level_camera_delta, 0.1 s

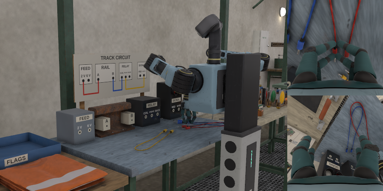R 434 248 2083, 0 100 0, -12 0 -99, 112, tips 19 -66 131, 19 66 131, -19 66 131, -19 -66 131. L 265 433 1878, 0 100 0, 39 0 -92, 2, tips 19 12 127, 19 -6 126, -19 -6 126, -19 7 126. Base. Camera 467, 0 14 99, 100 0 0

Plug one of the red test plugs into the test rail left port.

R500500500t500500500i500500500m500500500r500500500 L500515500500500499523t500508504i500485505m500486505r500513505
